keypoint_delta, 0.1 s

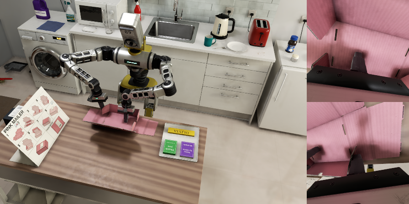R -323 1329 1448, 23 96 -15, -94 26 23, 0. L -152 1357 1361, -5 98 -19, -97 0 25, 0. Base. Camera 1373, 2 65 76, 100 -3 0

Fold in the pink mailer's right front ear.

R522495484509497499501500501 L500513499496500501505500499
